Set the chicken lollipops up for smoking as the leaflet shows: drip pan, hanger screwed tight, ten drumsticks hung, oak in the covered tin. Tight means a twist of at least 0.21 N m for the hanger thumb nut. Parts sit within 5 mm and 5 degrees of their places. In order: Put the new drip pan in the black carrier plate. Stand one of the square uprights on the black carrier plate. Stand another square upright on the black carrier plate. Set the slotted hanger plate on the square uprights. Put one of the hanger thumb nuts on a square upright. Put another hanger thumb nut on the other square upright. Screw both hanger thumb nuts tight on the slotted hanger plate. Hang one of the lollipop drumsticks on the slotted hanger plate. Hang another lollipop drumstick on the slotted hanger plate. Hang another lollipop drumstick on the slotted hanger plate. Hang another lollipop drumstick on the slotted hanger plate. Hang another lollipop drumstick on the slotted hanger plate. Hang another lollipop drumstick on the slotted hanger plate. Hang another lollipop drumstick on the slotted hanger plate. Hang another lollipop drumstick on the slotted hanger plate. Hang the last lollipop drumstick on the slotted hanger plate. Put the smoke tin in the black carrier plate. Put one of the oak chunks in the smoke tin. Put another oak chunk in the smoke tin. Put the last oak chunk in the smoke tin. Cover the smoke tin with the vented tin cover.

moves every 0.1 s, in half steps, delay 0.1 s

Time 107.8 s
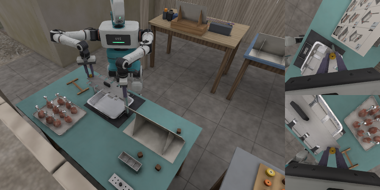C545 R397713516500600501400500496025e335649557 L471713464500600500499500400027e507656529

R500500500497612500500 L499500498500616500500
R500500500498612501500 L500500500500614500500
R499500498500614500500e502486506 L500500500500614500500
R499500498500614500500 L500500500500614500500
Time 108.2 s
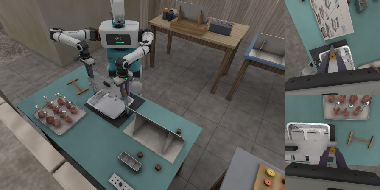C545 R397713516500600501432500573025e335646558 L470713464500600500423500437026e506656529

R500500500498614501500 L500500500500614500500
R500500500498614501500 L500500500500616500500
R499500498500588500500e503484505 L500500500500590500500
R499500498500540500500 L502500499500542500500
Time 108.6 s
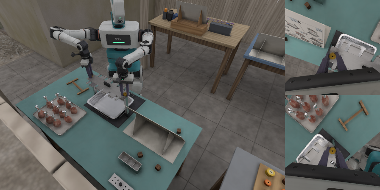C545 R397713516501600500515499599025e336642560 L470713464500600500403500522026e506657529

R500500500498510501500
hold
L500500500
R499500498500500500511 L500500500499500498510
